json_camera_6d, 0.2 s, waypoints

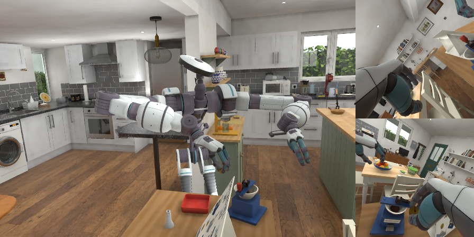R 202 226 1179, 32 94 11, 52 -8 -85, 20, tips 22 37 153, 34 77 155, 8 78 154. L 574 194 1176, 22 90 -37, 31 30 90, 45, tips 21 -25 153, 33 -91 155, 9 -90 154. Base. Camera 691, -5 -98 -20
{"right": {"position": [0.202, 0.226, 1.179], "rotation": [0.792, -0.330, 0.513, 0.518, -0.080, -0.851], "gripper": 0.020, "thumb": [0.022, 0.037, 0.153], "index": [0.034, 0.077, 0.155], "middle": [0.008, 0.078, 0.154]}, "left": {"position": [0.574, 0.194, 1.176], "rotation": [-0.925, 0.315, 0.211, 0.307, 0.296, 0.905], "gripper": 0.045, "thumb": [0.021, -0.025, 0.153], "index": [0.033, -0.091, 0.155], "middle": [0.009, -0.090, 0.154]}, "base": [0.000, 0.000, 0.000]}

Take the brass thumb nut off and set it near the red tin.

{"right": {"position": [0.118, 0.266, 1.211], "rotation": [0.903, -0.315, 0.292, 0.304, -0.012, -0.953], "gripper": 0.006, "thumb": [0.023, 0.055, 0.148], "index": [0.032, 0.070, 0.152], "middle": [0.008, 0.069, 0.151]}, "left": {"position": [0.574, 0.194, 1.176], "rotation": [-0.928, 0.312, 0.204, 0.301, 0.303, 0.904], "gripper": 0.046, "thumb": [0.021, -0.025, 0.153], "index": [0.034, -0.090, 0.154], "middle": [0.009, -0.091, 0.154]}, "base": [0.000, 0.000, 0.000]}
